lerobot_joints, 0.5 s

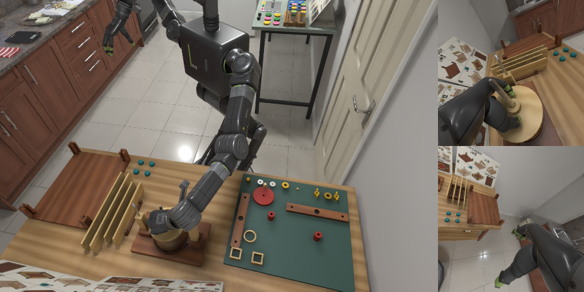R joints 40 115 -3 139 107 -72 44, 272 -318 437, 0 0 -100, 100 0 0, 96, tips 15 -12 123, 21 106 124, 4 106 125, -13 107 122, -28 104 102. L joints 57 32 -12 38 67 -90 -57, 568 379 149, -18 -19 -96, -71 71 -1, 46, tips 15 -16 124, 24 -77 126, 7 -77 125, -10 -41 63, -22 -40 57. Torso joints 373. Base. Camera 696 861 1042, -42 -52 -74, -74 67 -4
{"right_j1.pos": 40.4, "right_j2.pos": 114.6, "right_j3.pos": -3.5, "right_j4.pos": 138.5, "right_j5.pos": 107.0, "right_j6.pos": -71.9, "right_j7.pos": 44.4, "right_grip.pos": 100, "right_thumb_x.pos": 14.9, "right_thumb_y.pos": -12.0, "right_thumb_z.pos": 123.1, "right_index_x.pos": 21.1, "right_index_y.pos": 105.6, "right_index_z.pos": 124.2, "right_middle_x.pos": 4.0, "right_middle_y.pos": 106.3, "right_middle_z.pos": 125.3, "right_ring_x.pos": -12.5, "right_ring_y.pos": 106.7, "right_ring_z.pos": 121.6, "right_little_x.pos": -28.2, "right_little_y.pos": 104.4, "right_little_z.pos": 102.2, "left_j1.pos": 57.3, "left_j2.pos": 32.4, "left_j3.pos": -11.8, "left_j4.pos": 37.5, "left_j5.pos": 67.2, "left_j6.pos": -89.9, "left_j7.pos": -56.6, "left_grip.pos": 48, "left_thumb_x.pos": 14.9, "left_thumb_y.pos": -16.2, "left_thumb_z.pos": 124.5, "left_index_x.pos": 24.3, "left_index_y.pos": -77.3, "left_index_z.pos": 125.6, "left_middle_x.pos": 6.7, "left_middle_y.pos": -76.9, "left_middle_z.pos": 125.0, "left_ring_x.pos": -10.0, "left_ring_y.pos": -41.1, "left_ring_z.pos": 62.9, "left_little_x.pos": -21.9, "left_little_y.pos": -40.1, "left_little_z.pos": 57.4, "t1.pos": 372.9, "forward.pos": 0.0, "left.pos": 0.0, "turn_left.pos": 0.0}

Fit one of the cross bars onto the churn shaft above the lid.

{"right_j1.pos": 40.4, "right_j2.pos": 114.6, "right_j3.pos": -3.5, "right_j4.pos": 138.5, "right_j5.pos": 107.0, "right_j6.pos": -71.9, "right_j7.pos": 44.3, "right_grip.pos": 100, "right_thumb_x.pos": 14.9, "right_thumb_y.pos": -12.0, "right_thumb_z.pos": 123.1, "right_index_x.pos": 21.1, "right_index_y.pos": 105.6, "right_index_z.pos": 124.3, "right_middle_x.pos": 3.9, "right_middle_y.pos": 106.3, "right_middle_z.pos": 125.3, "right_ring_x.pos": -12.6, "right_ring_y.pos": 106.7, "right_ring_z.pos": 121.6, "right_little_x.pos": -28.2, "right_little_y.pos": 104.3, "right_little_z.pos": 102.2, "left_j1.pos": 58.1, "left_j2.pos": 33.1, "left_j3.pos": -11.6, "left_j4.pos": 40.6, "left_j5.pos": 67.3, "left_j6.pos": -92.2, "left_j7.pos": -53.7, "left_grip.pos": 48, "left_thumb_x.pos": 15.0, "left_thumb_y.pos": -15.9, "left_thumb_z.pos": 124.4, "left_index_x.pos": 24.2, "left_index_y.pos": -77.3, "left_index_z.pos": 125.6, "left_middle_x.pos": 6.6, "left_middle_y.pos": -76.3, "left_middle_z.pos": 125.1, "left_ring_x.pos": -10.0, "left_ring_y.pos": -40.0, "left_ring_z.pos": 65.9, "left_little_x.pos": -21.1, "left_little_y.pos": -39.5, "left_little_z.pos": 59.0, "t1.pos": 373.0, "forward.pos": -0.1, "left.pos": 0.1, "turn_left.pos": 0.0}
